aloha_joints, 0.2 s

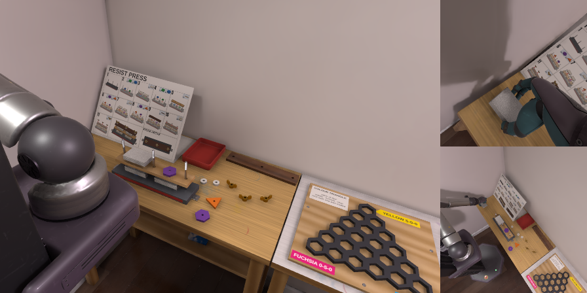R joints -89 70 -41 95 112 7 -53, 396 447 49, 1 0 -100, 92 38 1, 56, tips 15 10 124, 24 84 125, 6 78 125, -10 42 56, -22 42 51. Torso joints 800. Base. Camera -204 -398 700, 77 30 -56, 41 -91 8
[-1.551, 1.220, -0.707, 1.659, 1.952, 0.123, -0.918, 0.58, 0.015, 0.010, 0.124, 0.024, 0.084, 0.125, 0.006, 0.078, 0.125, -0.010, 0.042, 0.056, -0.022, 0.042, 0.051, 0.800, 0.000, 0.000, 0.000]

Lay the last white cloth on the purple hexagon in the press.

[-1.462, 1.074, -0.583, 1.693, 1.813, 0.016, -0.921, 0.43, 0.017, 0.021, 0.124, 0.023, 0.077, 0.125, 0.006, 0.075, 0.125, -0.011, 0.042, 0.057, -0.021, 0.041, 0.051, 0.800, 0.000, 0.000, 0.000]
